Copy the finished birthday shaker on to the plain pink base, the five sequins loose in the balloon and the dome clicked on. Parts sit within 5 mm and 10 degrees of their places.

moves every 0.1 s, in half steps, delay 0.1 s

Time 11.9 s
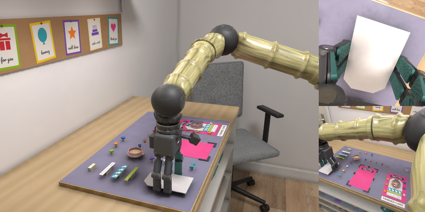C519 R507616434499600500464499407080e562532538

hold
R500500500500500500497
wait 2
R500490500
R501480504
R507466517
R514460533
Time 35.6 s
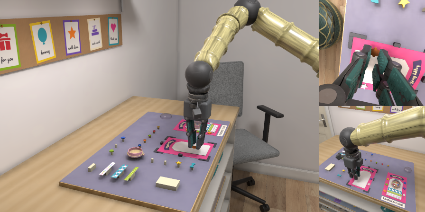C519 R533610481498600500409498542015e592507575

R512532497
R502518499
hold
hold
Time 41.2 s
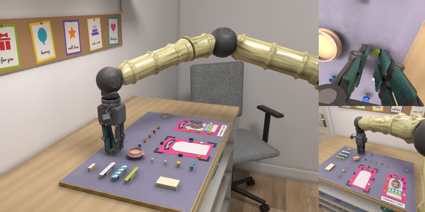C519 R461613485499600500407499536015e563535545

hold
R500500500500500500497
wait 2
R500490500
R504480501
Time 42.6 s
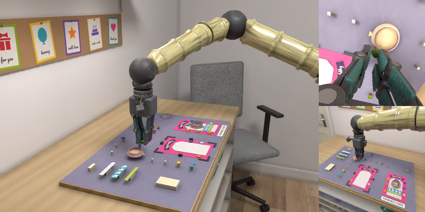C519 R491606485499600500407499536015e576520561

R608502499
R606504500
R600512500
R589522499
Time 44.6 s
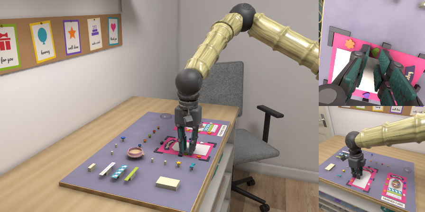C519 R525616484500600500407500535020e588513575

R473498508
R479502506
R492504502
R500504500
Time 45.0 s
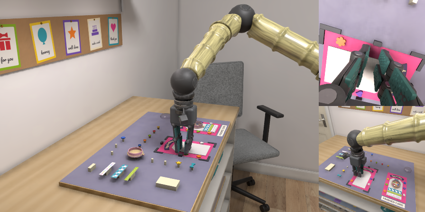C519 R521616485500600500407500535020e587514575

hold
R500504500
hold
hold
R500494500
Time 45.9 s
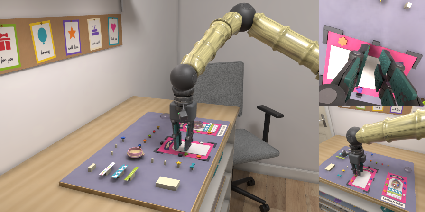C519 R521611484499600500407500535026e588513575

R486478423
R487494420
R488502433
R493508454
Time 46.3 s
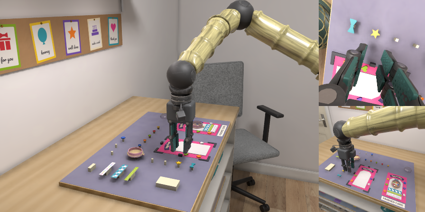C519 R518607470500600500406500535029e582510564

R496512474
R499510488
hold
hold
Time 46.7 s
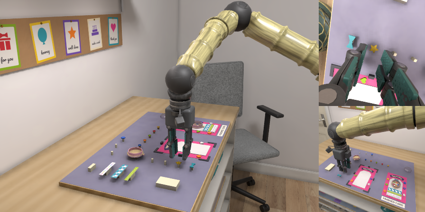C519 R517609463500600500406500535029e579511558

hold
R500510500501502502500
R502520499
R502522499
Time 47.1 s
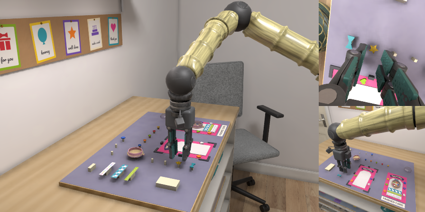C519 R517610464499600500407499536029e579511558

R499516498
R499510498
hold
hold
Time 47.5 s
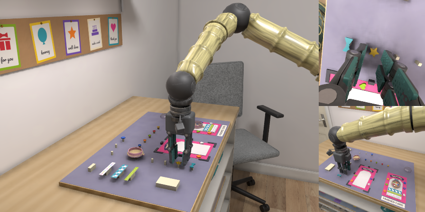C519 R517614463499600500407499536029e577513558

R500500500500500500486
hold
hold
R500500500
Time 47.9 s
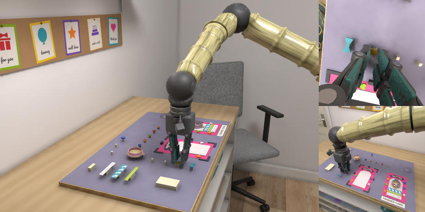C519 R517614463499600500407499536017e577513558

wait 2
R500492500
R501482502
R499470517
R496466535
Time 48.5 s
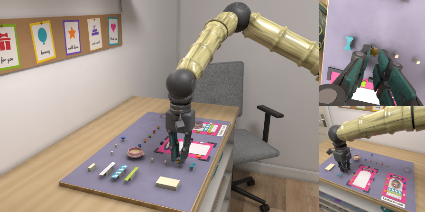C519 R517611464499600500407499536017e578512558

R493476562
R491492584
R490510586
R491524576
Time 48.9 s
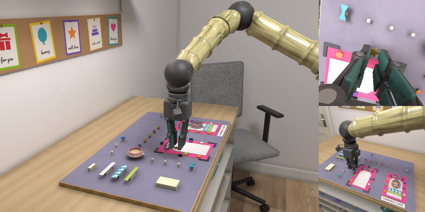C519 R515607479499600500407499536017e584511568

R493536548
R496540522
R499530504502498499500
R500516500
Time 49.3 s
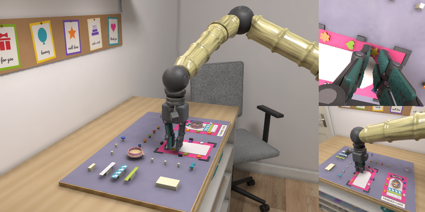C519 R514615488499600500407499536017e586516575

R500506500500500500500
hold
hold
hold
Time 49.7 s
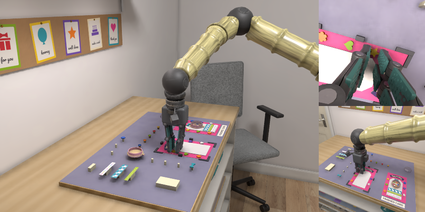C519 R514616488499600500407499536017e586517575

hold
R500500500500500500505
hold
hold
hold
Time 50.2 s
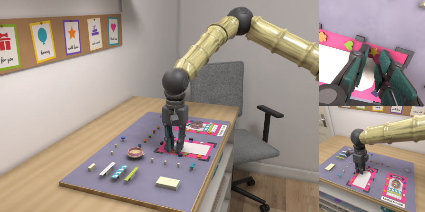C519 R514616488499600500407499536022e586517575

hold
R499496498
R498494501
R485496506
R472498510
R477502507
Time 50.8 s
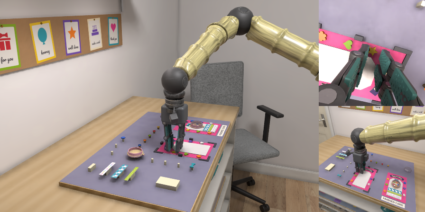C519 R513615489499600500407499536022e586517575

R492504502
R502504499
hold
R500504500
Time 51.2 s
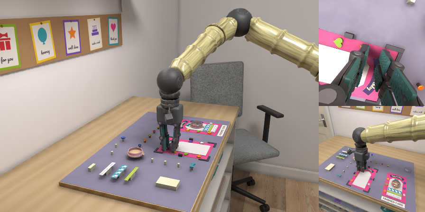C519 R510616489499600500407499536022e585518574

hold
hold
R500492500
R498480501
R485466505
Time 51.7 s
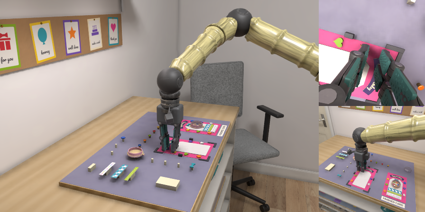C519 R510615490500600500407500536022e585518574

R465460510500502500503
R437466519500504500500
R414478527500504500505
R405490530
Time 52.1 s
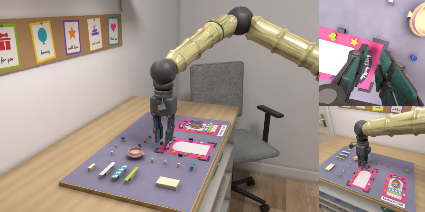C519 R502608492499600500407499537025e584517573

R403498531501504502500
R403502531
R405502530501504502500
R416504525
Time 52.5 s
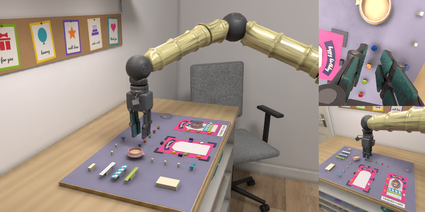C519 R482606499500600500408500539027e577523567

R431506520501502502500
R453510516502502501500
R471512509
R487510504
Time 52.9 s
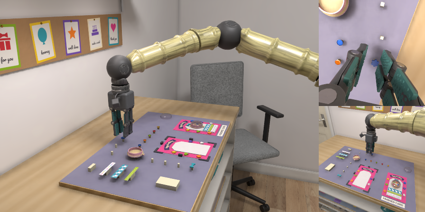C519 R467608504500600500409500541027e571530560

hold
hold
hold
R500510500500502500500
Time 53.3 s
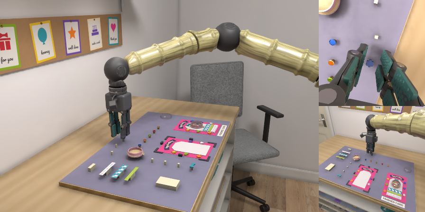C519 R465609505500600500409500541027e570531559

R500520500
R500522500
R500514500
R500508500
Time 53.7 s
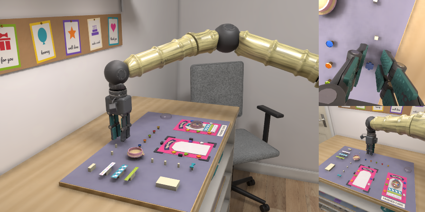C519 R465612505500600500409500542027e569533559

hold
hold
R502500499501500502487
hold
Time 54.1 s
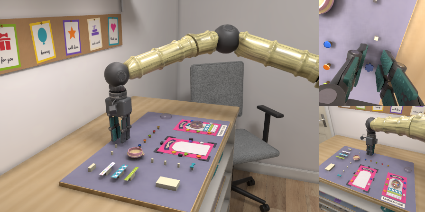C519 R465613505500600500409500542027e569533559

R500500500500500500500
hold
R499500498500500500497
hold
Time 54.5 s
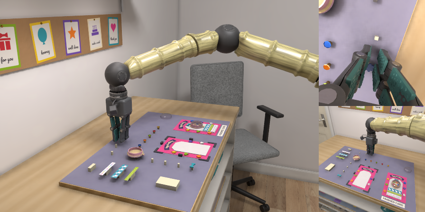C519 R465613505499600500409499542015e569533559

hold
hold
R500490500
R504480499e506482498
R521470500
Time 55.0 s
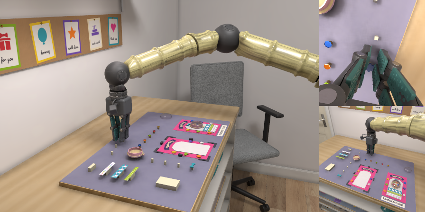C519 R465612505499600500409499542015e570533559

R546466501
R576474503
R597486505
R610494505
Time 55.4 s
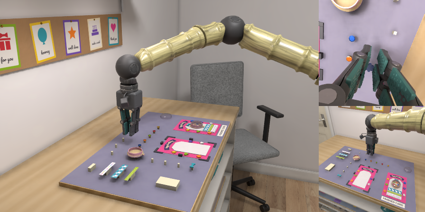C519 R477607505498600501409498542015e576525565

R612498504
R612500504
R611504503
R605512502
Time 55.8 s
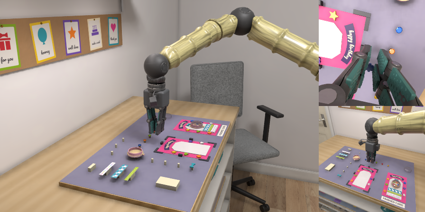C519 R501606506498600501409498542015e588517578

R593522504
R563534502
R534542501
R513534500
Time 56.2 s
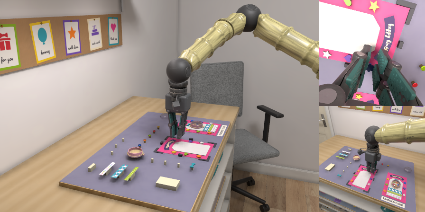C519 R518612506498600500409498542015e597514587

R504518499
hold
hold
hold
R500502500
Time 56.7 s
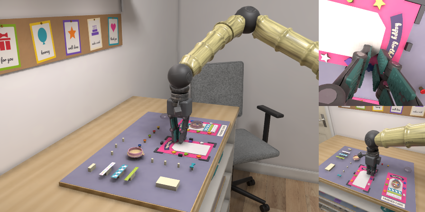C519 R519616506499600500409499542015e597516587

R500502500500500500505
hold
R499500498
R499500498
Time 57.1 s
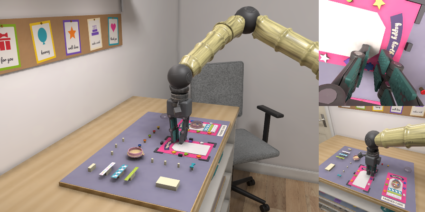C519 R519616506499600500409499542020e596516587

hold
R500496500
R498494501
R485496506
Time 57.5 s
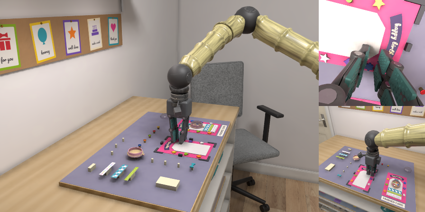C519 R519616506499600500409499542020e596516587

R472500512
R478502509
R492502502
R502502499
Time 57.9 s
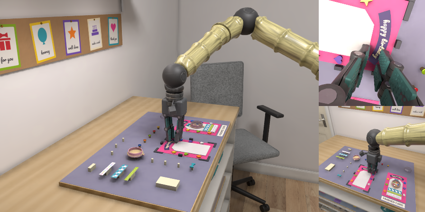C519 R514616508499600500409499542020e595517587

R502504499
hold
hold
R500492500
R498480499
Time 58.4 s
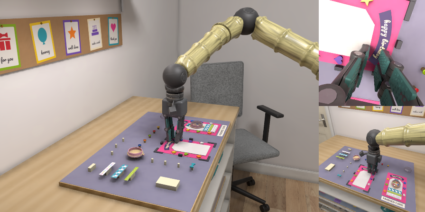C519 R515616508499600500409499542020e595517587

R488466489
R477460473
R457466454500498500500
R442480438500498500503
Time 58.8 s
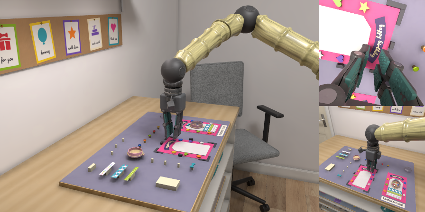C519 R512609505499600500409499542020e594515584

R433490428500498500500
R433496428500496500500
R433500428
R433500428
